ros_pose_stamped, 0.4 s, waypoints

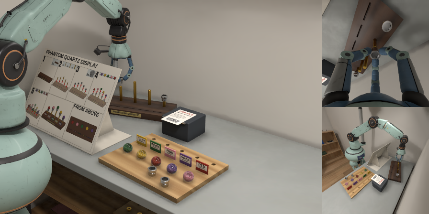R 607 168 129, 0 0 -100, 94 34 0, 21, tips 0 -19 146, 16 9 145, -16 9 146. Base. Camera -584 -999 683, 72 58 -38, 63 -78 1
pose: {position: {x: 0.6075, y: 0.1682, z: 0.1288}, orientation: {x: 0.576, y: 0.817, z: 0.000, w: 0.002}}
gripper: {position: 0.0209}
thumb: {thumb_x: 0.0000, thumb_y: -0.0188, thumb_z: 0.1462}
index: {index_x: 0.0159, index_y: 0.0092, index_z: 0.1455}
middle: {middle_x: -0.0157, middle_y: 0.0090, middle_z: 0.1456}
base: {forward: 0.0000, left: 0.0000, turn_left: 0.000}

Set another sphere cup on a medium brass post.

pose: {position: {x: 0.6067, y: 0.1668, z: 0.1208}, orientation: {x: 0.576, y: 0.817, z: -0.018, w: -0.003}}
gripper: {position: 0.0065}
thumb: {thumb_x: 0.0000, thumb_y: -0.0029, thumb_z: 0.1383}
index: {index_x: 0.0027, index_y: -0.0005, index_z: 0.1375}
middle: {middle_x: -0.0005, middle_y: -0.0019, middle_z: 0.1368}
base: {forward: -0.0007, left: 0.0001, turn_left: 0.000}
